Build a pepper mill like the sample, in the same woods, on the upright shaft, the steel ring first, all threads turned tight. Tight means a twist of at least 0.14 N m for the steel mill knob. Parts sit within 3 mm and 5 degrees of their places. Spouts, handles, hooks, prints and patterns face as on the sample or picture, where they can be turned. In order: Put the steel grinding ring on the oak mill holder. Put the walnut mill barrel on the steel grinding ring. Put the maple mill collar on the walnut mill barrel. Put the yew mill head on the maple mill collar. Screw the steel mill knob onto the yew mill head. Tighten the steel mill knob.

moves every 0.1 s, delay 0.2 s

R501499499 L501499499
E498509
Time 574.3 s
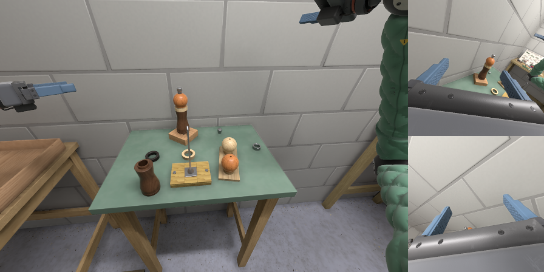C535 R558487378450507586582537544110e656586332 L405532362567507574574486434110e313596231 E495535

E493531
L501498498 E488553
E487560
E490545
hold
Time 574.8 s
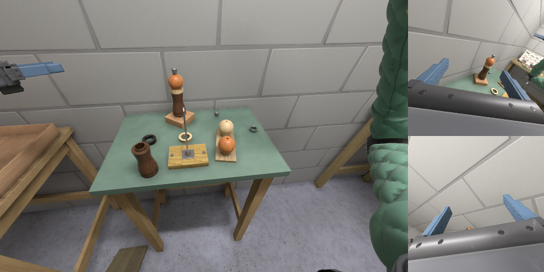C542 R553484381447507585580537547110e653583339 L401529360565507576576486436110e313593226 E493542

hold
hold
hold
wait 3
R502497499 L501497499
R502495499e499499500 L501494499e499494502
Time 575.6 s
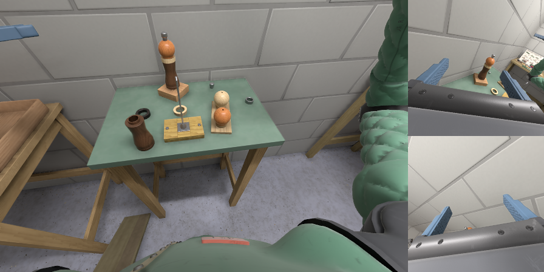C549 R549482384445507583579537549110e650581344 L398527359563507577577486438110e314591223 E491549

R501491498e499495500 L501491498e500490502
R501488498e499492500 L501487498e500487501
R502485498e499489500 L501485498e500484502
R502482499e499486500 L501482499e499481502
R502478499e498483501 L501478499e499477503
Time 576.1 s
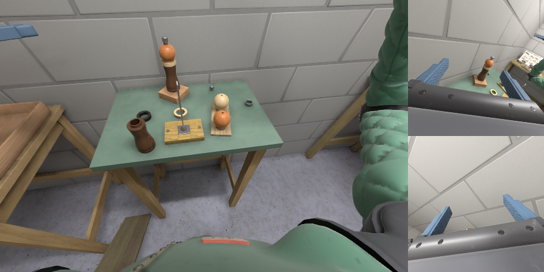C549 R549482384445507583579537549110e650581344 L398527359563507577577486438110e314592223 E491549

R501476499e498480502 L501475499e499475503
R501474499e497478503 L502473498e498473503
R501474499e498479502 L502474498e498473503
R501478499e499483500 L501478499e499477502
R502479499e499483500 L501478499e500478502
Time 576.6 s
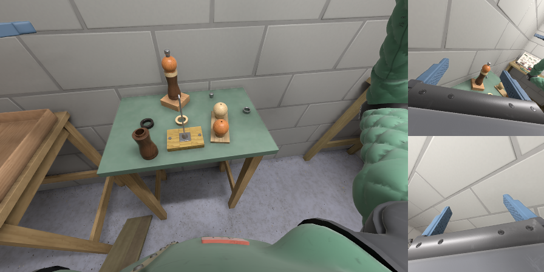C549 R549480384445507583579537549110e650580345 L398525359563507577577486438110e313591223 E491549

R502478499e499483500 L501477499e500477502
R502476498e499481500 L501476498e499475502
R501479498e499483500 L501479498e499478502
R501480499e498484500 L501479498e499479502
R501479499e498483500 L501478499e500477503
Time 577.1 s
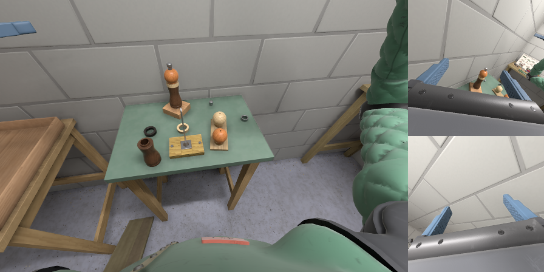C549 R550480384445507583579537549110e650580345 L398526359563507577577486438110e313591223 E491549

R502477498e499482500 L501477499e499476502
R502476498e498481501 L502476498e499476503
R502477499e498482501 L502477498e499477502
R501477499e498481501 L501477498e499476502
R502478499e499482500 L501477499e499476502
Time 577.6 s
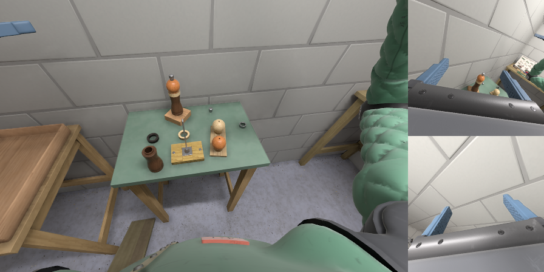C549 R549480384445507583579537549110e650580345 L398525359563507577577486438110e313591223 E491549

R502479499e499483500 L501478499e499477502
R502479498e499483500 L501479498e499478502
R501481498e499485500 L501481498e500480502
R501478499e498483501 L502478498e499477503
R502479499e498484500 L502479498e499478503
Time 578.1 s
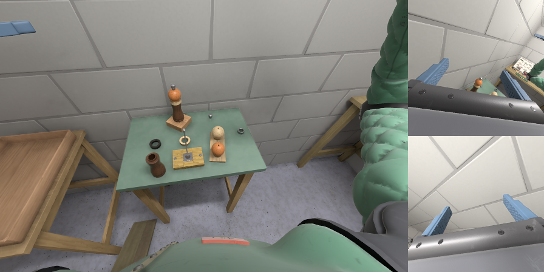C549 R550480384445507583579537549110e650580344 L398525359563507577577486438110e313591223 E491549

R502480499e498484500 L501479499e499478503
R502480498e499484500 L501479499e500478502
R502477498e498482500 L501477498e499476502
R502476498e498481501 L502476498e499475503
R501476499e498480501 L502475498e499474503
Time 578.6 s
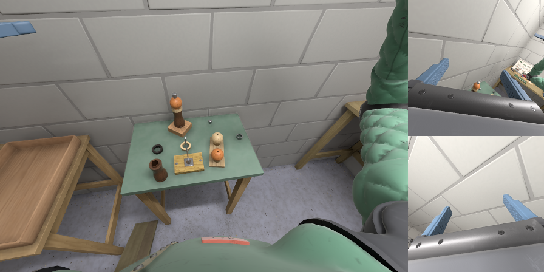C549 R550480384445507583579537549110e650581344 L398526359563507577577486438110e313591223 E491549

R501477499e498481501 L501476498e499475503
R502479499e499483500 L501478498e499477502
R502479499e498484500 L501479499e499478503
R502478498e498482501 L502478499e499477503
R502478498e498483501 L502479498e499477502
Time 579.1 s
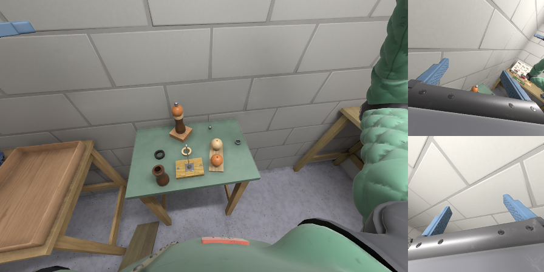C549 R549480384445507583579537549110e650580344 L398526358563507577577486438110e313591223 E491549

R502477498e498482501 L501477498e499476502
R502477499e498481500 L501476498e499475503
R502478499e499482500 L501477498e499476503
R502479499e498483500 L502479498e499477503
R502478498e498482501 L502478498e499476503
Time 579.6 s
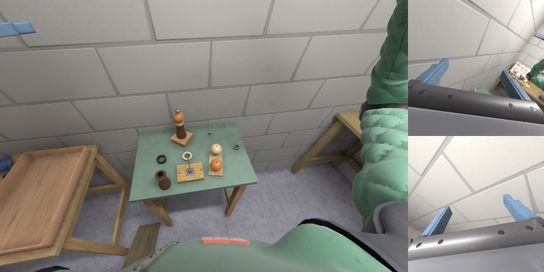C549 R550480384445507583579537549110e650580344 L398526358563507577577486438110e313591222 E491549

R501479498e498483501 L502479498e499477503
R502480498e498484501 L501479498e499478503
R502480499e498485501 L501480498e499479503
R502482499e498487500 L501482498e500480503
R502486498e499490498 L502486498e501484502
